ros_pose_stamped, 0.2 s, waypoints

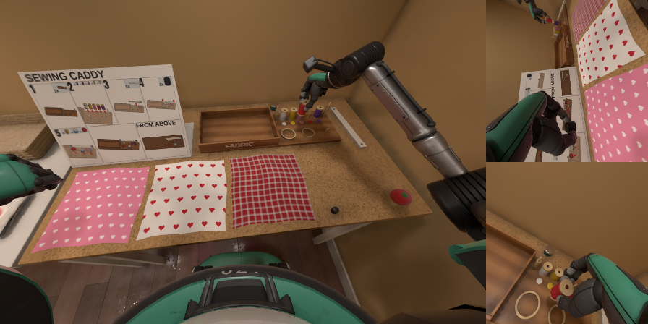R 609 -243 945, 3 9 -99, 100 -1 3, 21, tips 15 28 125, 23 65 125, 7 64 126, -10 43 56, -22 42 51. L 307 433 964, 46 33 -82, -58 81 0, 6, tips 16 -32 124, 15 -62 125, 7 -45 65, -10 -42 57, -22 -41 52. Base. Camera 125 -3 1296, 57 -2 -82, -4 -100 0
right_pose: {position: {x: 0.6087, y: -0.2431, z: 0.9446}, orientation: {x: -0.709, y: -0.704, z: -0.045, w: 0.021}}
right_gripper: {position: 0.0213}
right_thumb: {thumb_x: 0.0153, thumb_y: 0.0284, thumb_z: 0.1249}
right_index: {index_x: 0.0233, index_y: 0.0655, index_z: 0.1254}
right_middle: {middle_x: 0.0066, middle_y: 0.0638, middle_z: 0.1255}
right_ring: {ring_x: -0.0100, ring_y: 0.0433, ring_z: 0.0559}
right_little: {little_x: -0.0219, little_y: 0.0417, little_z: 0.0506}
left_pose: {position: {x: 0.3073, y: 0.4329, z: 0.9643}, orientation: {x: -0.292, y: 0.909, z: 0.092, w: 0.282}}
left_gripper: {position: 0.0058}
left_thumb: {thumb_x: 0.0156, thumb_y: -0.0325, thumb_z: 0.1238}
left_index: {index_x: 0.0154, index_y: -0.0619, index_z: 0.1254}
left_middle: {middle_x: 0.0067, middle_y: -0.0447, middle_z: 0.0645}
left_ring: {ring_x: -0.0099, ring_y: -0.0420, ring_z: 0.0573}
left_little: {little_x: -0.0215, little_y: -0.0410, little_z: 0.0520}
base: {forward: 0.0000, left: 0.0000, turn_left: 0.000}

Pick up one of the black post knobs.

right_pose: {position: {x: 0.6092, y: -0.2427, z: 0.9442}, orientation: {x: -0.709, y: -0.704, z: -0.045, w: 0.022}}
right_gripper: {position: 0.0062}
right_thumb: {thumb_x: 0.0165, thumb_y: 0.0385, thumb_z: 0.1217}
right_index: {index_x: 0.0221, index_y: 0.0595, index_z: 0.1239}
right_middle: {middle_x: 0.0067, middle_y: 0.0596, middle_z: 0.1242}
right_ring: {ring_x: -0.0101, ring_y: 0.0436, ring_z: 0.0559}
right_little: {little_x: -0.0215, little_y: 0.0417, little_z: 0.0505}
left_pose: {position: {x: 0.3078, y: 0.4333, z: 0.9638}, orientation: {x: -0.292, y: 0.909, z: 0.093, w: 0.282}}
left_gripper: {position: 0.0000}
left_thumb: {thumb_x: 0.0163, thumb_y: -0.0385, thumb_z: 0.1221}
left_index: {index_x: 0.0157, index_y: -0.0555, index_z: 0.1243}
left_middle: {middle_x: 0.0066, middle_y: -0.0447, middle_z: 0.0642}
left_ring: {ring_x: -0.0100, ring_y: -0.0420, ring_z: 0.0572}
left_little: {little_x: -0.0211, little_y: -0.0410, little_z: 0.0521}
base: {forward: -0.0030, left: -0.0398, turn_left: 0.039}
